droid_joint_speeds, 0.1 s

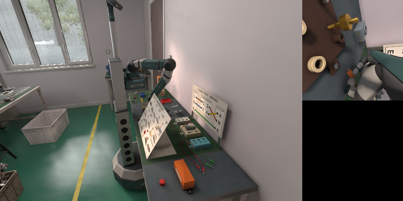R joints 45 79 136 -84 -49, 278 -242 799, -8 -57 -82, 99 -14 0, 1, tips 18 36 105, 19 59 106, 6 45 63. Torso joints 780. Base. Camera -170 -1275 1491, 26 88 -40, 95 -30 -4

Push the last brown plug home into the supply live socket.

[0.02, -0.16, 0.01, 0.29, 0.42, 1.00, 0.000, 0.000, 0.000, 0.000, 0.000, 0.000, 0.000, 0.000, 0.000, 0.000, 0.000, 0.000, 0.00]
